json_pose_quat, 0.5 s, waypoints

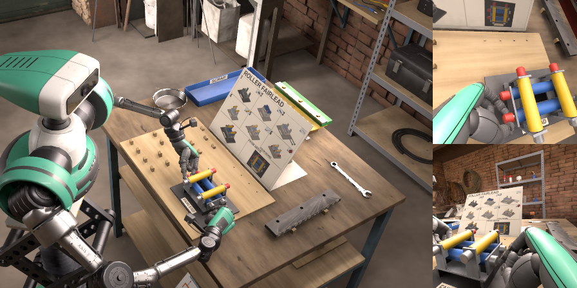R 488 111 70, -26 78 -57, 71 55 43, 0, tips 21 44 80, 17 48 125, 6 44 75, -10 40 66, -23 39 59. L 376 254 71, 5 -81 -58, -65 -47 60, 5, tips 15 -33 124, 15 -61 125, 6 -45 63, -10 -43 56, -22 -41 51. Base. Camera 497 -1088 1417, -2 75 -66, 99 9 8
{"right": {"position": [0.488, 0.111, 0.070], "rotation": [0.288, -0.303, -0.833, -0.362], "gripper": 0.000, "thumb": [0.021, 0.044, 0.080], "index": [0.017, 0.048, 0.125], "middle": [0.006, 0.044, 0.075], "ring": [-0.010, 0.040, 0.066], "little": [-0.023, 0.039, 0.059]}, "left": {"position": [0.376, 0.254, 0.071], "rotation": [0.419, 0.840, -0.296, 0.179], "gripper": 0.005, "thumb": [0.015, -0.033, 0.124], "index": [0.015, -0.061, 0.125], "middle": [0.006, -0.045, 0.063], "ring": [-0.010, -0.043, 0.056], "little": [-0.022, -0.041, 0.051]}, "base": [0.000, 0.000, 0.000]}

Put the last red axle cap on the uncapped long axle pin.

{"right": {"position": [0.486, 0.114, 0.070], "rotation": [0.290, -0.300, -0.833, -0.362], "thumb": [0.022, 0.044, 0.080], "index": [0.017, 0.051, 0.125]}, "left": {"position": [0.376, 0.254, 0.072], "rotation": [0.420, 0.839, -0.296, 0.180], "gripper": 0.008, "thumb": [0.015, -0.030, 0.124], "index": [0.015, -0.064, 0.125], "little": [-0.021, -0.042, 0.052]}}
